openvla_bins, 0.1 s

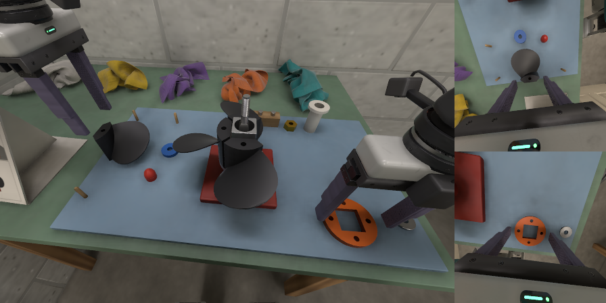R 223 110 321, 0 67 74, 99 8 -7, 104. L -276 -73 378, 1 67 74, -10 74 -67, 72. Base. Head 0 48. Camera 355, 0 -67 -74

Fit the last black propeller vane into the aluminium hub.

128 128 128 128 128 128 207 128 131 131 128 128 128 144 128 128 128 128 128
